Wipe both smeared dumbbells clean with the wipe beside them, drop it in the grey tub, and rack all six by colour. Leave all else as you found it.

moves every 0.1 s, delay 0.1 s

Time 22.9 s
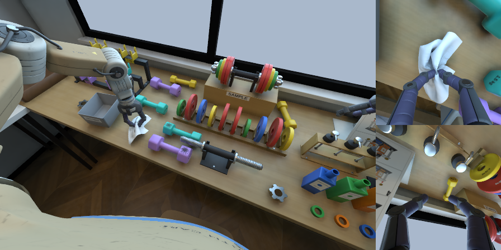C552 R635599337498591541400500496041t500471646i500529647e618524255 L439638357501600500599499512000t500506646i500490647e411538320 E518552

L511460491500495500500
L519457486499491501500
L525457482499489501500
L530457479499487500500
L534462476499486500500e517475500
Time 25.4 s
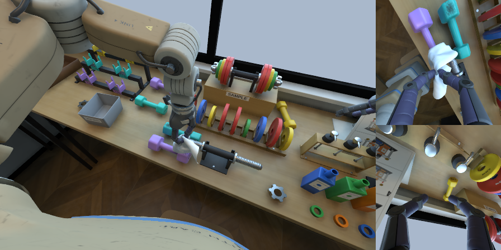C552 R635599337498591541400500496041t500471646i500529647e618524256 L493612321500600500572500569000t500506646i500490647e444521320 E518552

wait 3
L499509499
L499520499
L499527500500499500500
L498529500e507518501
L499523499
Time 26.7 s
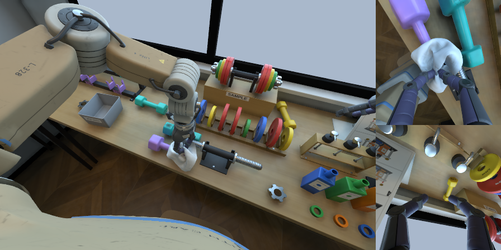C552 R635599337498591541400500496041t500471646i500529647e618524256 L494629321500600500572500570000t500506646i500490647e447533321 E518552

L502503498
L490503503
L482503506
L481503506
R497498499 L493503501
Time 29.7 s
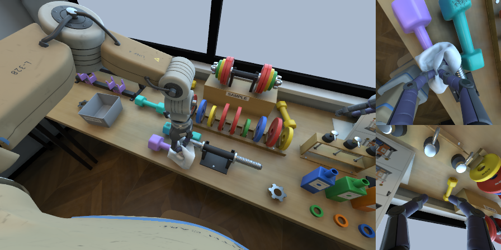C552 R634599338498591541400500496041t500471646i500529647e617524256 L491629323500600500572500570000t500506646i500490647e445532322 E518552

L514502491
L514503491
L502503497
L489503502
L481503506
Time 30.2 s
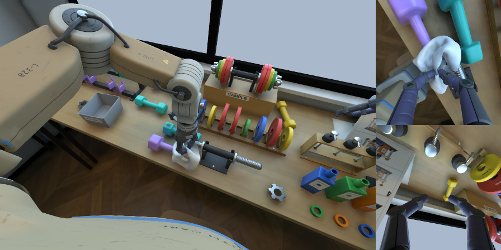C552 R634600337498591541400500496041t500471646i500529647e617524256 L495629321500600500572500570000t500506646i500490647e449533321 E518552

L482503506
L494503501
L506503495
L507502494
hold
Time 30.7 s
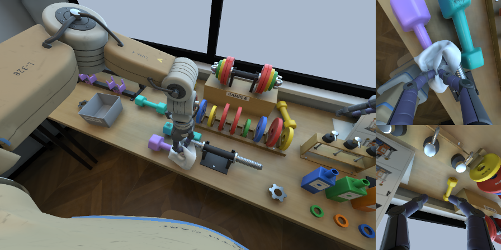C552 R635599337498591541400500496041t500471646i500529647e618524256 L493629322500600500572500570000t500506646i500490647e446533322 E518552

hold
hold
L499492499
L499480499
L498470501501499500500
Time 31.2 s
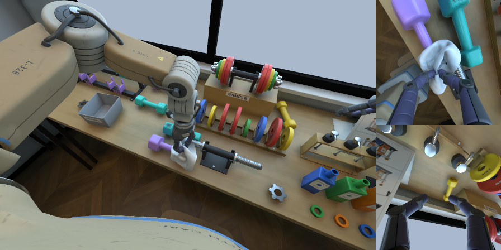C552 R635599337498591541400500496041t500471646i500529647e617524256 L493627321500600500572500570000t500506646i500490647e447532321 E518552

L494464506500497500500
L488463517500493500500
L482467529500489500500e486474497
L478476539500486500500e487478497
L475487544500485500500e489491499
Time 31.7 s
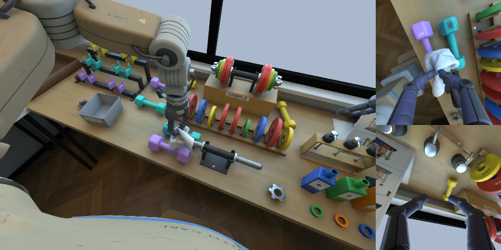C552 R634599337498591541400500496041t500471646i500529647e618524256 L488610331500600501562500578000t500506646i500490647e440520321 E518552

L474501544500486500500
L476510540500487500500
L481513532501489500500
L487511520501493500500
L493506509
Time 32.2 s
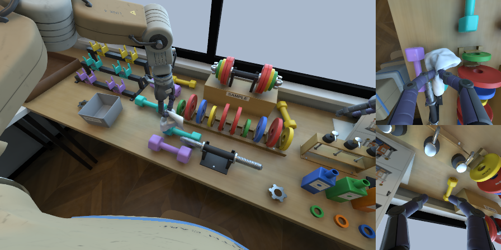C552 R635599337498591541400500496041t500471646i500529647e618524255 L477612352500600500542500591000t500506646i500490647e436521321 E518552

L497501501501499500500
hold
hold
hold
L499499499
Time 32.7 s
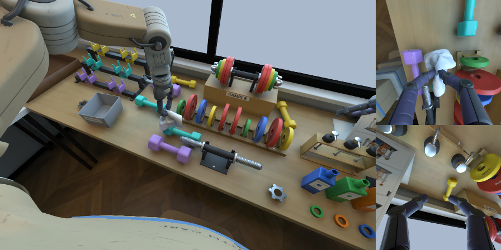C552 R635599337498591541400500496041t500471646i500529647e618524256 L475613354500600500541500591000t500506646i500490647e436522322 E518552

hold
hold
hold
hold
hold
L499509498
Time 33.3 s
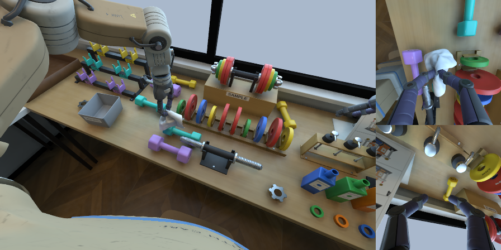C552 R635599337498591541400500496041t500471646i500529647e618524256 L476613354500600500541500591000t500506646i500490647e436522321 E518552

L499520498
L499528498
L499530499500500500500
L498524499
L498517498
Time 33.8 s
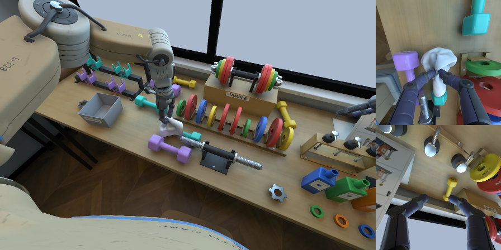C552 R635599337498591541400500496041t500471646i500529647e618524256 L476626354500600500541500591000t500506646i500490647e438530322 E518552

L499512498
L498511499
L492506502
L488503503
L495503500
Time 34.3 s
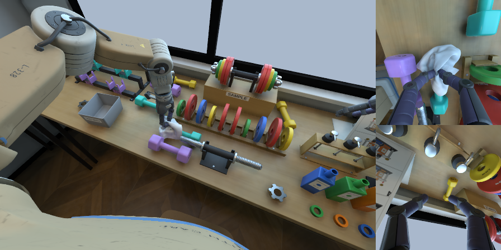C552 R635599337498591541400500496041t500471646i500529647e617524256 L474631355500600500541500591000t500506646i500490647e438534323 E518552

L506503495
L513503492
L512503491
L502503496
L491503501
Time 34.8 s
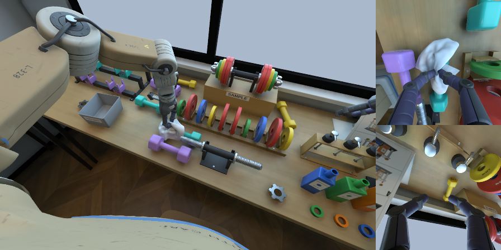C552 R635600337498591541400500496041t500471646i500529647e618524256 L478631353500600500541500591000t500506646i500490647e440534323 E518552

L483503504
L483503504
L494503500
L506503495
L513503491
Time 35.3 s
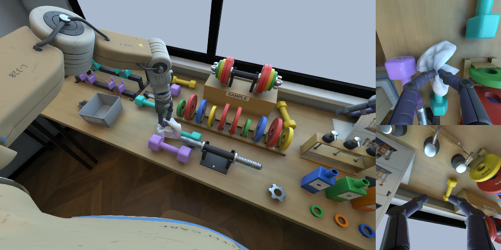C552 R635599337498591541400500496041t500471646i500529647e618524256 L474631355500600500540500591000t500506646i500490647e437534323 E518552

L513503491
L502503496
L490503501
L483503504
L483503504
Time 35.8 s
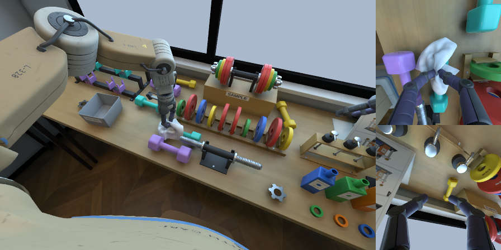C552 R634600337498591541400500496041t500471646i500529647e617524256 L476631354500600500541500591000t500506646i500490647e439535323 E518552

L494503500
L506503494
L513503491
L513503491
L502503496
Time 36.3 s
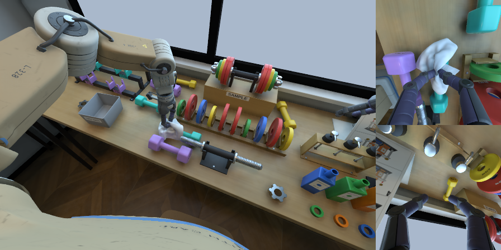C552 R635599337498591541400500496041t500471646i500529647e618524256 L477631353500600500541500591000t500506646i500490647e439535323 E518552

L490503502
L483503505
L483503504
L494503499
L506503494
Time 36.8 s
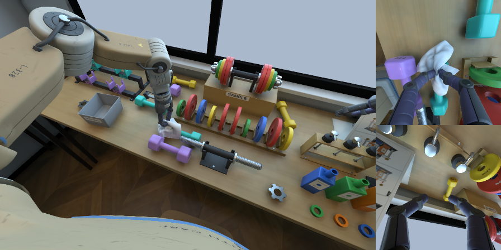C552 R634599337498591541400500496041t500471646i500529647e617524256 L473631355500600500541500591000t500506646i500490647e437535323 E518552

L513503491
L512503491
L501503497
L491503502
L484503505
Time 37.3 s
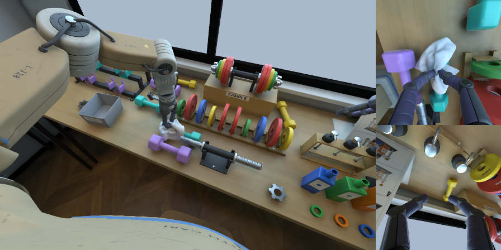C552 R635600337498591541400500496041t500471646i500529647e617524256 L477631353500600500541500591000t500506646i500490647e440535323 E518552

L483503504
L493503499
L505503494
L513503491
L513503492
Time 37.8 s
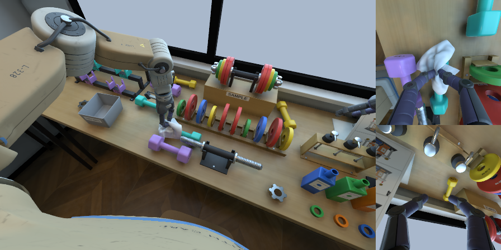C552 R635599337498591541400500496041t500471646i500529647e618524256 L476631354500600500541500591000t500506646i500490647e438535323 E518552

L502503497
L492503501
L490503502
L493503500
hold
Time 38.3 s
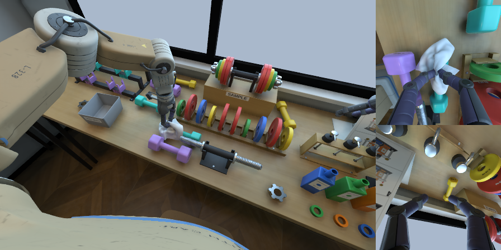C552 R634599337498591541400500496041t500471646i500529647e617524256 L476631354500600500541500591000t500506646i500490647e439535323 E518552

hold
L497492498
L496480499
L493472500
L487469502501500500500
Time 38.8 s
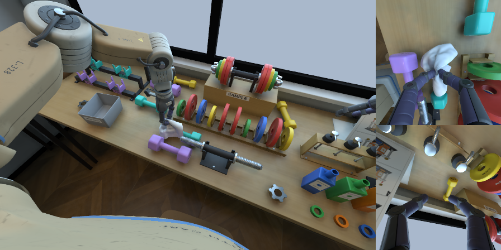C552 R635599337498591541400500496041t500471646i500529647e618524256 L475626354500600500541500591000t500506646i500490647e437532323 E518552

L472474507502500499500
L458483512503500498500
L449487514503500498500
L449489514503500499500e465492494
L450489514504499499500e467492492
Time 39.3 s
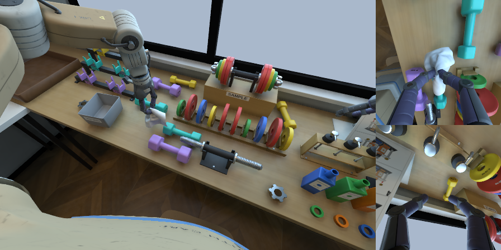C552 R635599337498591541400500496041t500471646i500529647e618524255 L456616360502600505541494591000t500506646i500490647e420524321 E518552

L449489515504499499500e466498491
L450489514504500498500e467503490
L451489514504500498500
L449488515504499499500
L451488514504499499500
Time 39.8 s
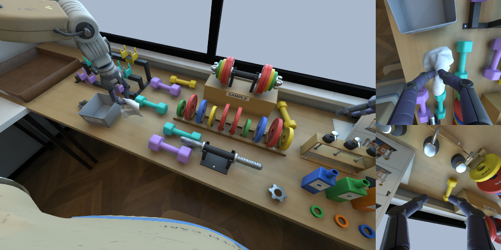C552 R635599337498591541400500496041t500471646i500529647e618524256 L429610369506599512540486591000t500506646i500490647e401523315 E518552

L452489514504500499500e484504492
L451489514504500499500e488505494
L451489514504499499500e492505496
L455489514505499499500e497505499
L464491510504500499500e502504502
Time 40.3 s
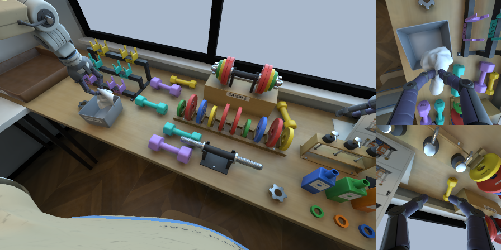C552 R635599337498591541400500496041t500471646i500529647e618524256 L402605377509598519538479590000t500506646i500490647e391524310 E518552

L476493506
L488495503
L497497500
hold
hold
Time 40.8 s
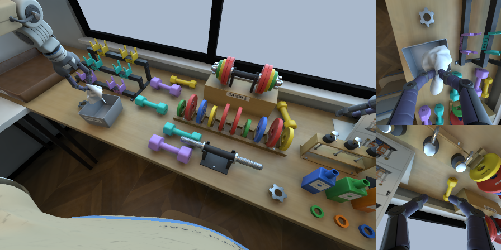C552 R635599337498591541400500496041t500471646i500529647e618524256 L392603380509597522538477589000t500506646i500490647e392525311 E518552

L501498498501499500500
hold
hold
hold
hold
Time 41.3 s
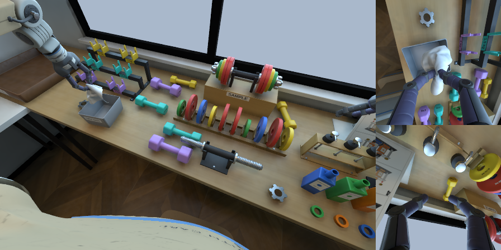C552 R635599337498591541400500496041t500471646i500529647e618524256 L392603380509597522537476590000t500506646i500490647e391525310 E518552

hold
hold
hold
hold
hold
